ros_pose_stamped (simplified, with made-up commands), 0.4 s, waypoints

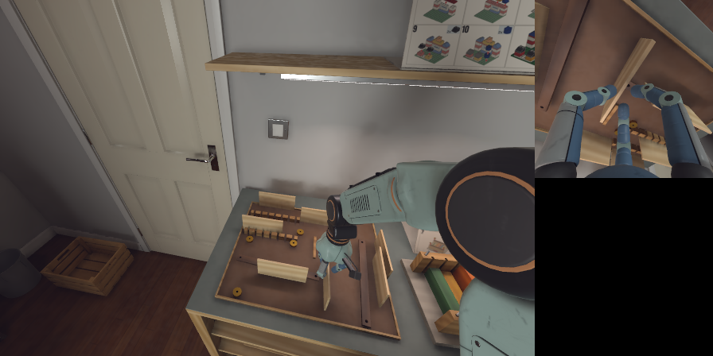R 441 131 963, 1 1 -100, -2 100 1, 25, tips 0 -21 147, 17 10 146, -18 10 146. Base. Camera 55 229 1574, 78 18 -60, 22 -98 0
pose: {position: {x: 0.4412, y: 0.1307, z: 0.9630}, orientation: {x: -0.012, y: 1.000, z: 0.004, w: 0.003}}
gripper: {position: 0.0248}
thumb: {thumb_x: 0.0000, thumb_y: -0.0206, thumb_z: 0.1468}
index: {index_x: 0.0174, index_y: 0.0100, index_z: 0.1464}
middle: {middle_x: -0.0181, middle_y: 0.0099, middle_z: 0.1464}
base: {forward: 0.0000, left: 0.0000, turn_left: 0.000}

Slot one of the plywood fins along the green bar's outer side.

pose: {position: {x: 0.4416, y: 0.1304, z: 0.9472}, orientation: {x: -0.012, y: 1.000, z: 0.004, w: 0.004}}
gripper: {position: 0.0254}
thumb: {thumb_x: 0.0000, thumb_y: -0.0209, thumb_z: 0.1470}
index: {index_x: 0.0175, index_y: 0.0099, index_z: 0.1466}
middle: {middle_x: -0.0186, middle_y: 0.0106, middle_z: 0.1466}
base: {forward: 0.0000, left: 0.0002, turn_left: 0.000}
